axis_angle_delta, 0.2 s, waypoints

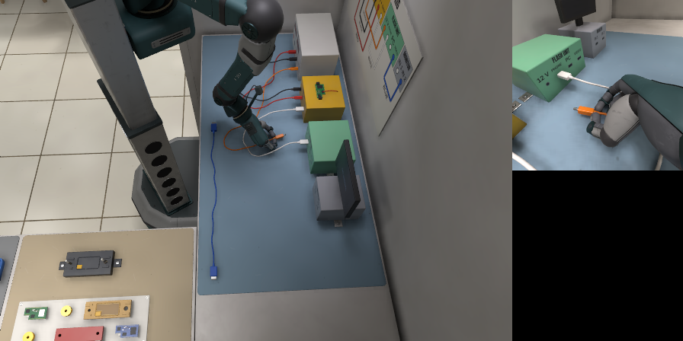R 260 -336 8, 66 -13 -74, -35 -92 -15, 0, tips 18 36 107, 19 56 108, 6 44 64. Base. Camera -171 -873 1076, 26 39 -88, 85 -53 1

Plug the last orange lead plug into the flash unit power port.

position: 1.3 -0.8 1.5; rotation: 0.90 -0.14 -0.42 9.2; thumb: 0.1 1.2 -0.7; index: 0.2 -1.2 -0.7; middle: 0.0 0.0 -0.1
base: 0.0 0.0 0.0
